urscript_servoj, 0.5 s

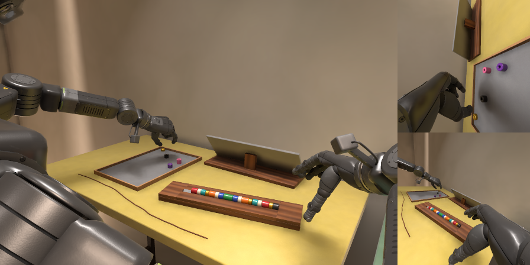R joints 47 53 -9 91 102 -73 -12, 546 -292 134, 1 58 -81, 81 47 34, 96, tips 15 -12 123, 21 106 124, 4 106 125, -13 107 122, -28 104 102. L joints 111 39 -118 66 79 -18 -13, 771 303 68, 53 32 -78, -67 73 -16, 21, tips 15 -22 125, 15 -72 125, 6 -44 74, -10 -41 66, -21 -39 59. Torso joints 169. Base. Camera -7 -450 407, 76 59 -27, 61 -79 0
servoj([0.8287, 0.9244, -0.1630, 1.5920, 1.7802, -1.2760, -0.2063]) # right
rq_move(0) # right
set_thumb([0.015, -0.012, 0.123]) # right
set_index([0.021, 0.106, 0.124]) # right
set_middle([0.004, 0.106, 0.125]) # right
set_ring([-0.013, 0.107, 0.122]) # right
set_little([-0.028, 0.104, 0.102]) # right
servoj([1.9292, 0.6880, -2.0639, 1.1478, 1.3716, -0.3104, -0.2316]) # left
rq_move(198) # left
set_thumb([0.015, -0.022, 0.125]) # left
set_index([0.015, -0.072, 0.125]) # left
set_middle([0.006, -0.044, 0.074]) # left
set_ring([-0.010, -0.041, 0.066]) # left
set_little([-0.021, -0.039, 0.059]) # left
set_torso([0.169])
set_base([0.000, 0.000, 0.0000])

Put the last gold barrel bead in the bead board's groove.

servoj([0.8299, 0.9258, -0.1617, 1.5937, 1.7814, -1.2770, -0.2046]) # right
servoj([1.6363, 0.6594, -1.6268, 0.8083, 1.8006, -0.3476, -1.3589]) # left
set_thumb([0.016, -0.022, 0.125]) # left
set_ring([-0.010, -0.041, 0.065]) # left
set_base([0.000, 0.000, -0.0002])
